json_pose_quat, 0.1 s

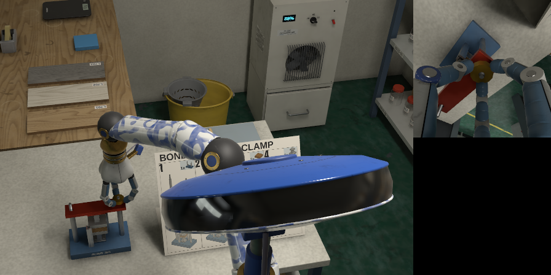R 608 46 176, 1 1 -100, -98 22 0, 26, tips 0 -21 146, 18 10 147, -18 10 147. Base. Camera -457 548 1362, 61 -46 -64, -59 -81 2
{"arm": {"position": [0.608, 0.046, 0.176], "rotation": [0.007, -0.625, 0.780, 0.002], "gripper": 0.026, "thumb": [0.000, -0.021, 0.146], "index": [0.018, 0.010, 0.147], "middle": [-0.018, 0.010, 0.147]}, "base": [0.000, 0.000, 0.000]}

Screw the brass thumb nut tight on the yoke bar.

{"arm": {"position": [0.608, 0.047, 0.176], "rotation": [0.007, -0.603, 0.797, 0.002], "gripper": 0.011, "thumb": [0.000, -0.015, 0.144], "index": [0.010, 0.006, 0.143], "middle": [-0.010, 0.007, 0.143]}}
